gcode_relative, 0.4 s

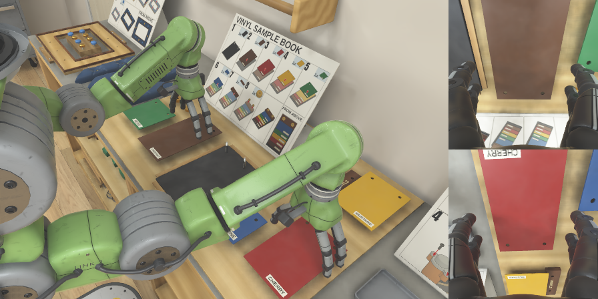R 499 -293 855, 0 0 -100, 1 100 0, 126, tips 18 -74 147, 18 74 147, -18 74 147, -18 -74 147. L 521 188 856, 0 0 -100, 1 100 0, 126, tips 18 74 147, 18 -74 147, -18 -74 147, -18 74 147. Base. Camera 120 -510 1447, 45 60 -66, 81 -59 2

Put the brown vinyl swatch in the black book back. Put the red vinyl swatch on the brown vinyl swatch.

T1 G91 G1 X3.0 Y3.2 Z-19.4 A0.0 B0.0 C0.8 S126.1
T2 G91 G1 X-2.3 Y1.7 Z-19.3 A0.4 B-0.4 C0.8 S126.1
